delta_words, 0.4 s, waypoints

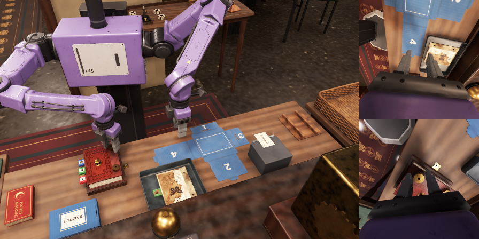R -264 792 675, 0 100 0, 90 0 -43, 36. L 0 696 675, 0 100 0, 33 0 -94, 40. Base. Camera 869, 0 69 72, 100 0 0

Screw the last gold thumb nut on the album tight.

R right 0 cw 37 close 36 L right 0 tipaway 0 B500500500
